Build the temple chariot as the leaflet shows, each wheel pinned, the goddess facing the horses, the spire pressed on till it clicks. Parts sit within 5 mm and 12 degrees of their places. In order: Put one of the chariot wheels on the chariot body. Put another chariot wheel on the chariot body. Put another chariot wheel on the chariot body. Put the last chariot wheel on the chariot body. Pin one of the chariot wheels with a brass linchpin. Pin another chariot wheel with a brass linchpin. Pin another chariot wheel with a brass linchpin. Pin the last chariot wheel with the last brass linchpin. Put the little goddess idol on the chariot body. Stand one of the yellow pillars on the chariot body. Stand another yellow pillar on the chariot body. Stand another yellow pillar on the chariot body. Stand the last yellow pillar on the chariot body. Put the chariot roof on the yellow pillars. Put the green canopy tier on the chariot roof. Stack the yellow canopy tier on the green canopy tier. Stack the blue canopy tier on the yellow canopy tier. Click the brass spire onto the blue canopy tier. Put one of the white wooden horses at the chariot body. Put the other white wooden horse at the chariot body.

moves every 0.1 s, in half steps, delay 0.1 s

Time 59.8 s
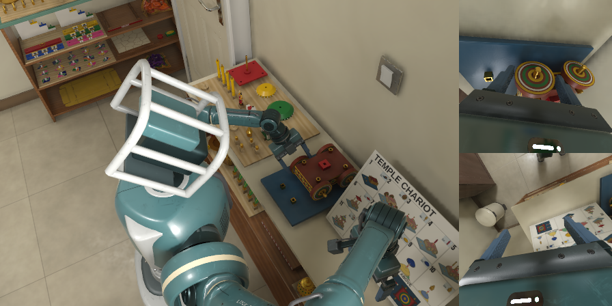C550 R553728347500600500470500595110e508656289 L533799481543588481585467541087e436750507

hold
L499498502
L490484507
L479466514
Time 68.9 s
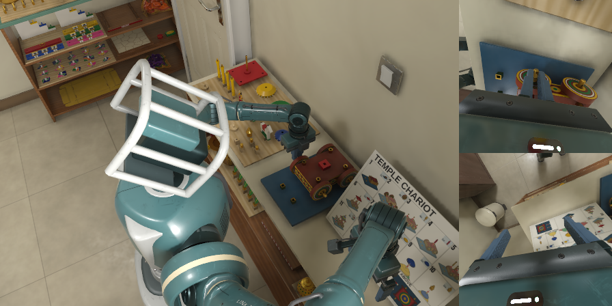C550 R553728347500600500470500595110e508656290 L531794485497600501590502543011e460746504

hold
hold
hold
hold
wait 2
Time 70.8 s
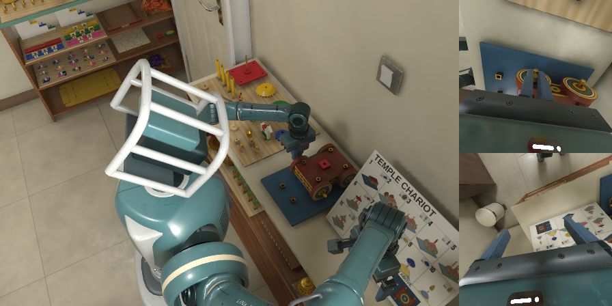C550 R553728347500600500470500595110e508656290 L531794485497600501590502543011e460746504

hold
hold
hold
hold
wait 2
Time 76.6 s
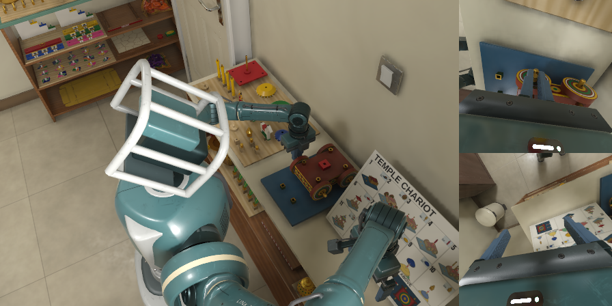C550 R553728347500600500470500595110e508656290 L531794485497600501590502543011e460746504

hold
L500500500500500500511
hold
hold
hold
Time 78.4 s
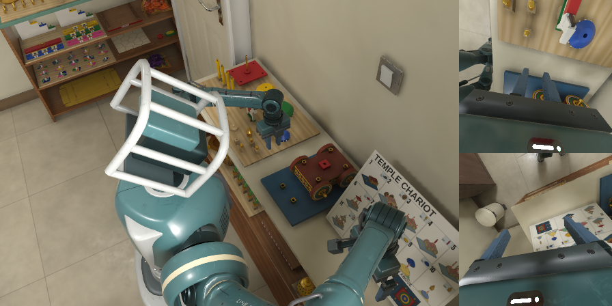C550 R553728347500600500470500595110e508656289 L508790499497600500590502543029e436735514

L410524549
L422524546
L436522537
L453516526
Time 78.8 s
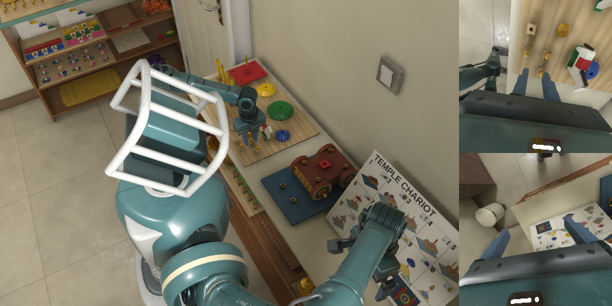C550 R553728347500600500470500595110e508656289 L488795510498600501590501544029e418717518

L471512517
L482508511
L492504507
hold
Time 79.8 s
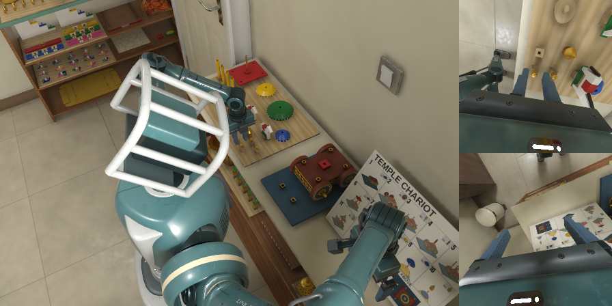C550 R553728347500600500470500595110e508656290 L480799514498600500590501544029e415708518

L499522498
L500512500
hold
hold
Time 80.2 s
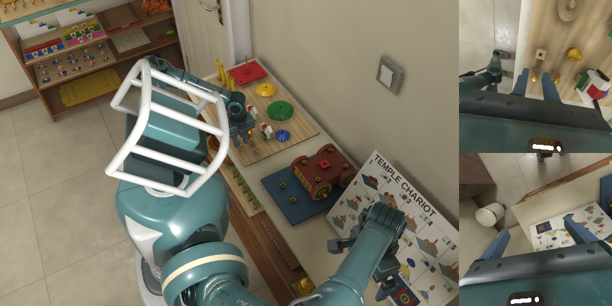C550 R553728347500600500470500595110e508656290 L480803514499600500590501544029e416711518

L500500500500500500472
hold
hold
hold
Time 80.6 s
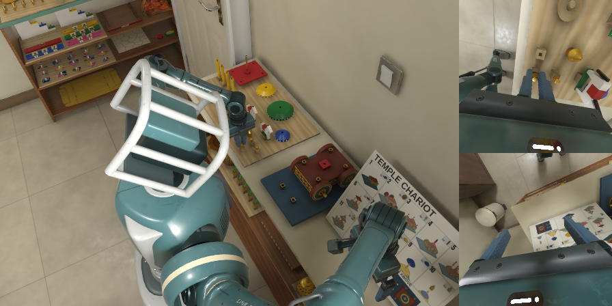C550 R553728347500600500470500595110e508656290 L480803514499600500590501544014e416711518

hold
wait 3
L500480500
L500462500
L502456499
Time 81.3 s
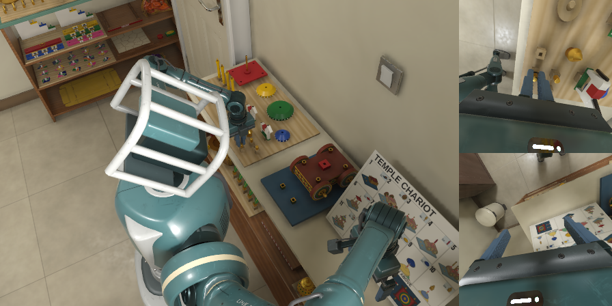C550 R553728347500600500470500595110e508656289 L480802514499600500590501544011e415710518

L511458495
L533452492
L557446488
L582452482
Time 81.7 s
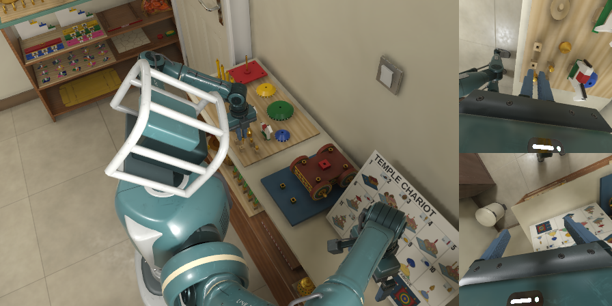C550 R553728347500600500470500595110e508656290 L484792513499600500590501544011e415707518

L598460480e572612496
L608468477e599600488
L612474476
L614480476
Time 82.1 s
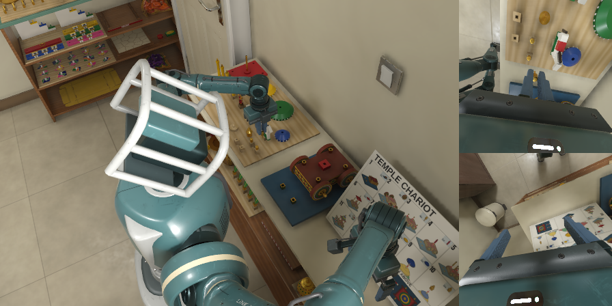C550 R553728347500600500470500595110e508656290 L504782509499600500590501543011e430728517

L614484476
L614488476
L613492474499502498500
L609496475
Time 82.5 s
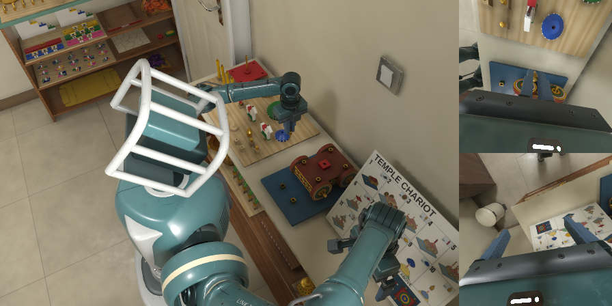C550 R553728347501600500470500595110e508656290 L529778503498600501590502543011e456738510

L602500479
L582506482502500499500
L561512487
L534520494
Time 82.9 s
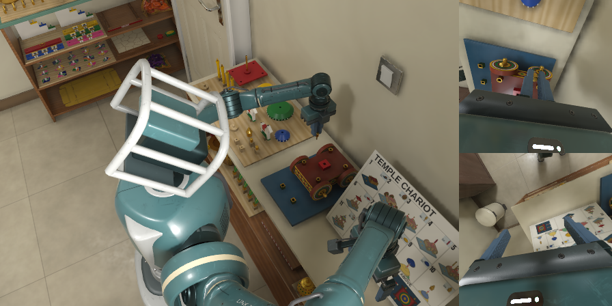C550 R553728347500600500470500595110e508656290 L551778499498600501591502542011e478736499

L515526500
L504524501
L500518500
hold
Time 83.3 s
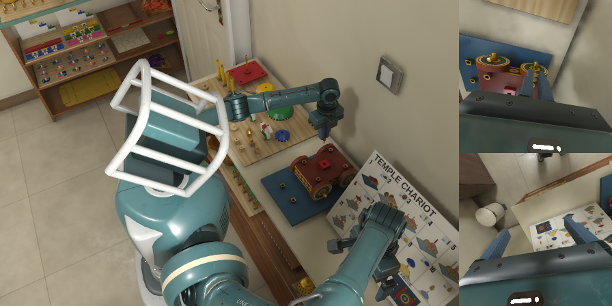C550 R553728347500600500470500595110e508656290 L556782498498600502591501542011e482736496

L500502500
hold
hold
L500502500
L502506499
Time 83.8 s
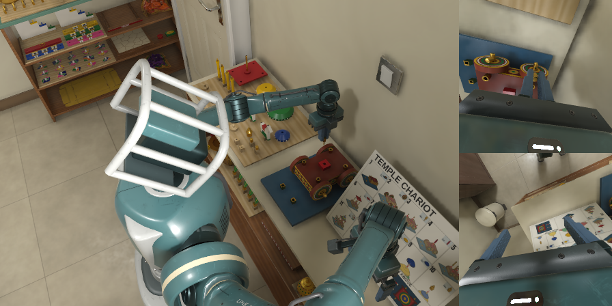C550 R553728347500600500470500595110e508656290 L556783498498600501591501542011e481737496

L502510499
L502512499
L500510500
L499510498
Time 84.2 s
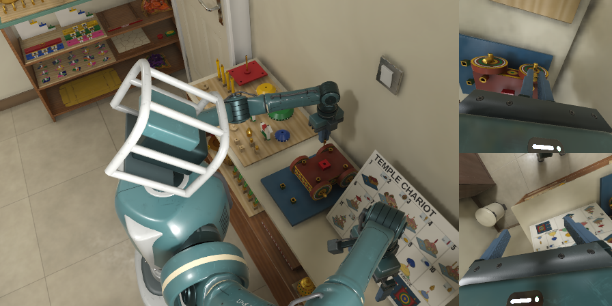C550 R553728347500600500470500595110e508656289 L556785498498600501591501542011e482737495

L502510499
L502512499
L502510499
L500510500
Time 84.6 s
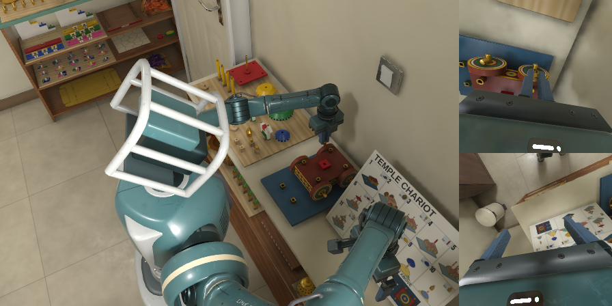C550 R553728347500600500470500595110e508656290 L556788497498600501591501542011e482738495

L500510500
L500510500
L500510500
L500510500
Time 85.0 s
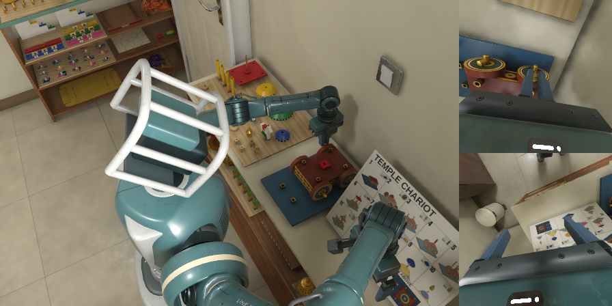C550 R553728347500600500470500595110e508656290 L556790497498600501591501542011e482739494

L500510500
L500510500
L500512500
L500510500
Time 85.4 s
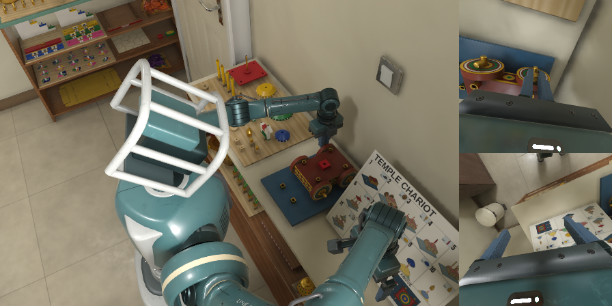C550 R553728347500600500470500595110e508656290 L556792497498600501591501542011e482740494

L500510500
L500510500
hold
L500502500
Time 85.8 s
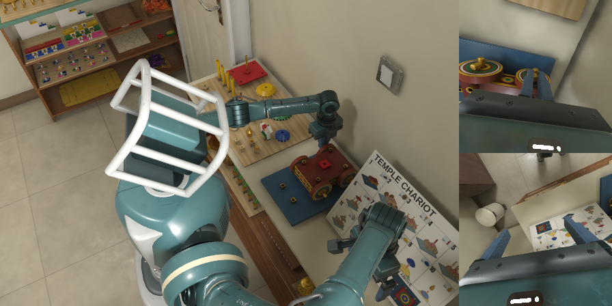C550 R553728347500600500470500595110e508656290 L556794497498600501591501542011e482740493

hold
hold
L500502500500500500511
hold
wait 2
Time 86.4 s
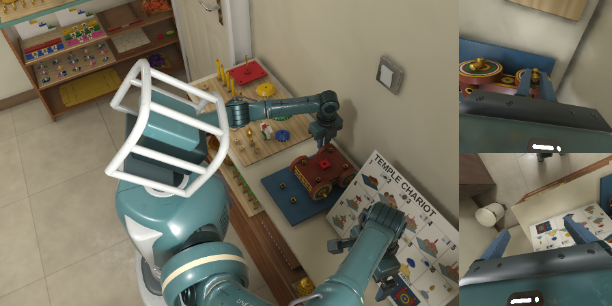C550 R553728347500600500470500595110e508656290 L556794497498600501591501542022e482741493

L500488500
L499468502
L497458505
L495460506
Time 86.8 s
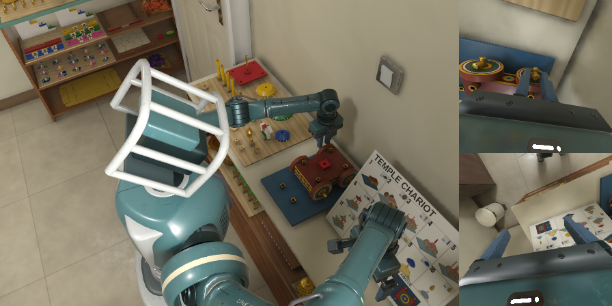C550 R553728347500600500470500595110e508656290 L556791498498600502591501542022e482740494

L482464509505504496500
L457468519510510493500
L427470529516516491507
L404468536521522492500
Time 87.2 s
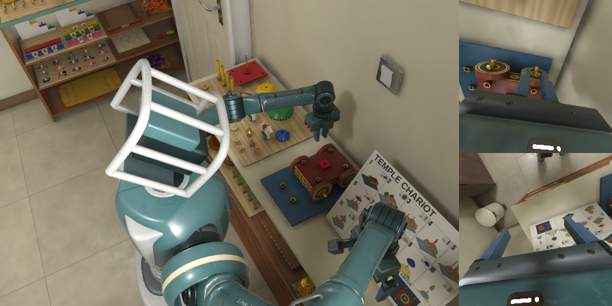C550 R553728347500600500470500595110e508656289 L552783500501600505592497539022e476739499

L394470537521524494500
L388476537516524497500
L385488535507520504500
L383500534498514509500e386446537
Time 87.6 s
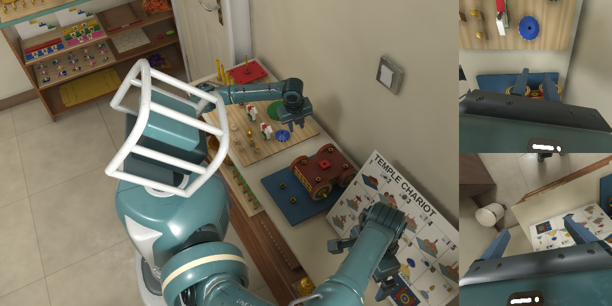C550 R553728347500600500470500595110e508656289 L529777508508598519597488522029e452736512

L384516531489510512500
L387534528478504510500
L405552523474498510500
L426566517473496508500
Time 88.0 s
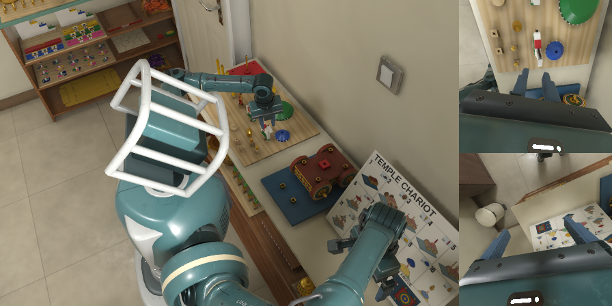C550 R553728347500600500470500595110e508656289 L504781514503599510599495515029e428723518

L451568510480496504500
L471560506488496501500
L487544504
L494528502
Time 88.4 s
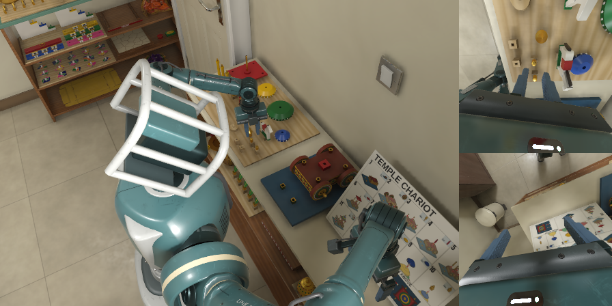C550 R553728347500600500470500595110e508656289 L492795517500600495598501518029e420717518

L498516501
hold
hold
hold
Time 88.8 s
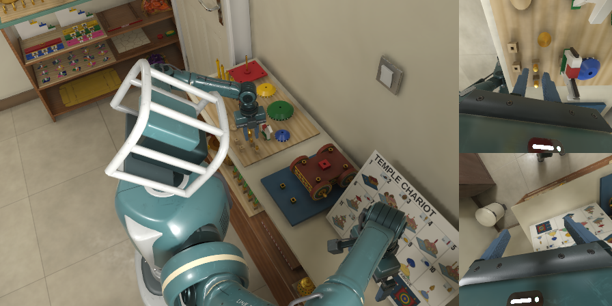C550 R553728347500600500470500595110e508656290 L491799517499600495598501518029e420719518

L498510501
L498522501
L498524501
L500516500
L500508500
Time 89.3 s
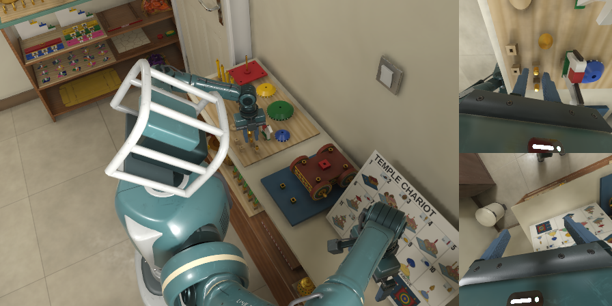C550 R553728347500600500470500595110e508656290 L491802517499600495598502518029e421720517

hold
hold
L500500500500500500472
hold
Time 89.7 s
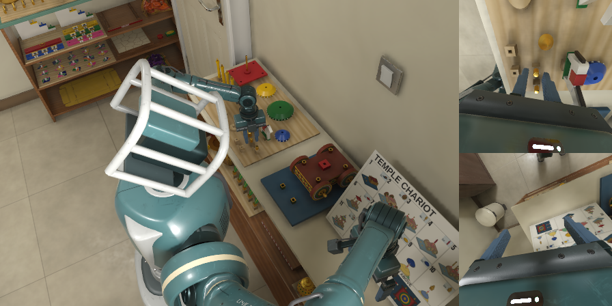C550 R553728347500600500470500595110e508656290 L491803517499600495598501518028e421721517

hold
hold
hold
hold
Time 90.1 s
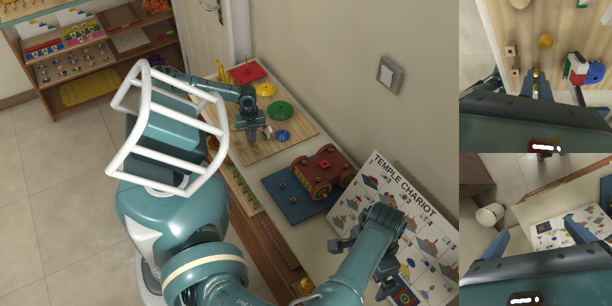C550 R553728347500600500470500595110e508656290 L491803517499600495598501518010e421721517

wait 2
L500478500
L500458500
L501454496
L504460486498498501500
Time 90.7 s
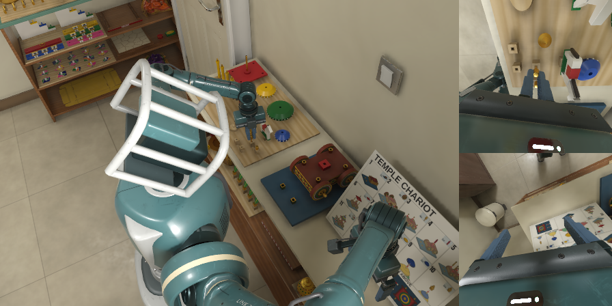C550 R553728347500600500470500595110e508656290 L491798517500600495598501518010e420718518

L517456464496494499500
L531452441493490496500
L547452418490484495500
L560458406486482496500
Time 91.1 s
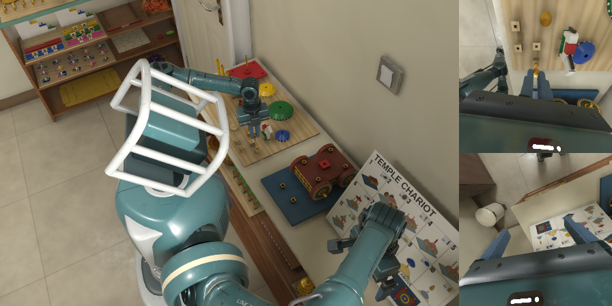C550 R553728347500600500470500595110e508656290 L496788508502600492597500524010e420717518

L572464402485482498500
L579470406485484498500
L585472411489488499500e596558481
L591476418492490500500
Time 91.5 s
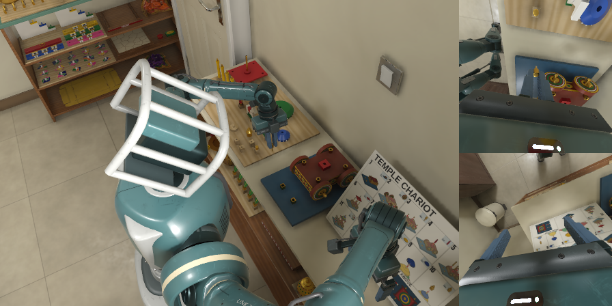C550 R553728347500600500470500595110e508656290 L512780487505598482593501536010e434730516

L597480426494492502500
L603482431496494501500
L607486438
L612490447502498501500
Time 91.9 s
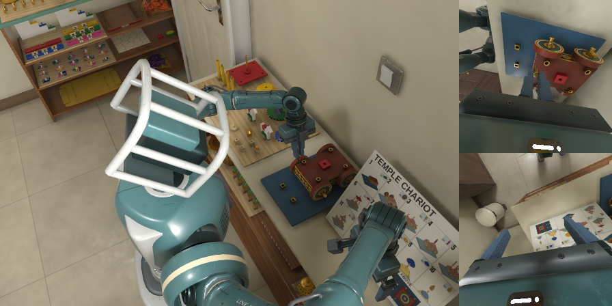C550 R553728347500600500470500595110e508656290 L534775471505598480591504541010e459739508

L616492456507498502500
L617496466511498501500
L612504476510498499500
L604510485510498497500
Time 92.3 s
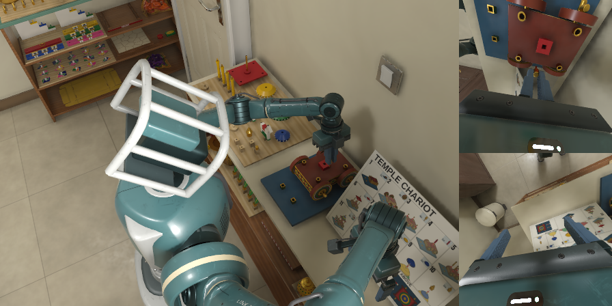C550 R553728347501600500470500595110e508656290 L559774462503599485591503542010e484737493

L581518491
L555524497
L529532500501500498500
L510538499
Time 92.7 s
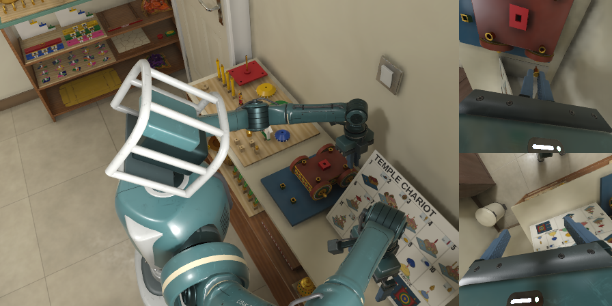C550 R553728347500600500470500595110e508656290 L574777460504599489590501543010e497731480

L502532499
L500520500
L500510500
L500504500
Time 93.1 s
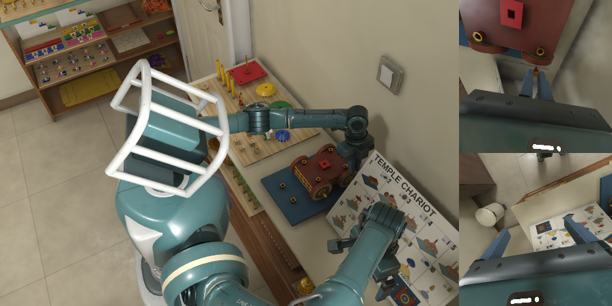C550 R553728347500600500470500595110e508656290 L575783460505599489590500543011e498733478

hold
hold
L500502500502500501500
L500506500
L500510500505500503500
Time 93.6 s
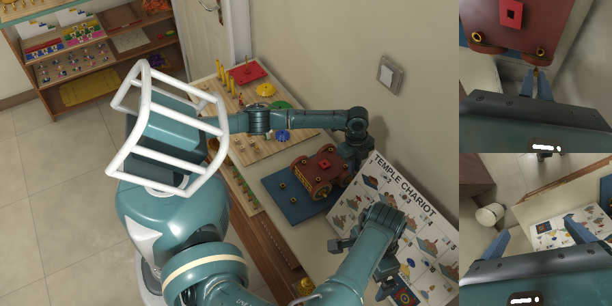C550 R553728347500600500470500595110e508656289 L575784460504599490590500543011e498733477

L500512500507500502500
L500510500507500502500
L500510500507500502500
L499510498505500503500
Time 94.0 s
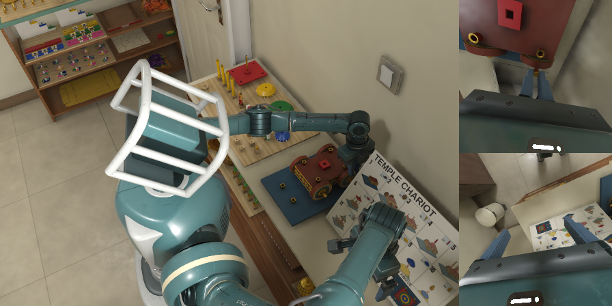C550 R553728347500600500470500595110e508656289 L575786460502600495590500543011e499733476

L499510498505500503500
L500510500
L500510500502500501500
L500510500
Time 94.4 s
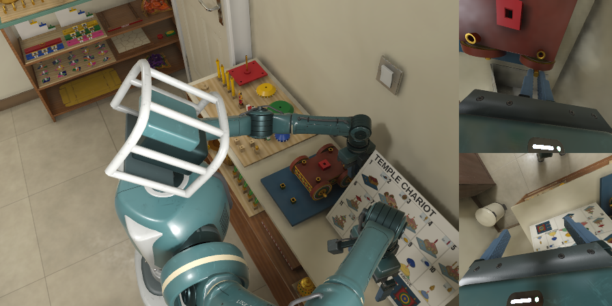C550 R553728347500600500470500595110e508656290 L575788460501600498590500543011e500733474

L500510500
L498512501
L500512500
L501510502
